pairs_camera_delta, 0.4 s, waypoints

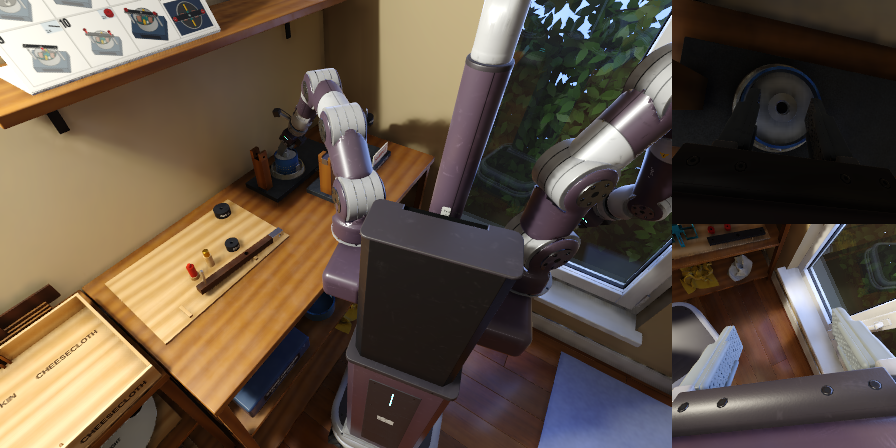R 576 -36 860, -13 4 99, 72 -69 13, 94. L -195 -293 1299, -43 37 82, 56 -60 57, 48. Base. Camera 848, -2 -70 -71

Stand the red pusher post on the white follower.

R: position x=+1 y=+1 z=-1 rotation rx=+0.1 ry=+0.0 rz=+0.0 | L: position x=+10 y=+18 z=-71 rotation rx=-0.4 ry=-3.7 rz=-5.5 | base forward=+0 left=+0 turn_left=+0.0
